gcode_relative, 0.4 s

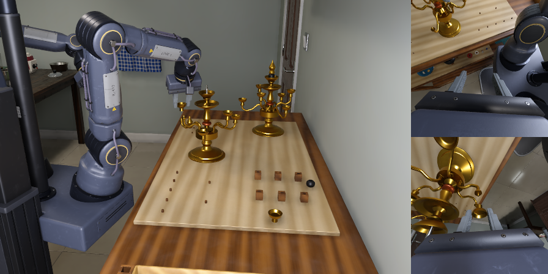R 360 -307 220, 42 29 -86, -63 78 -5, 36. L 290 -36 222, -13 -56 -82, -97 24 0, 60. Base. Camera -794 -830 581, 87 33 -36, 35 -94 0

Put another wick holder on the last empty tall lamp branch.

T1 G91 G1 X-14.4 Y-10.4 Z-1.8 A0.0 B0.0 C0.0 S0.0
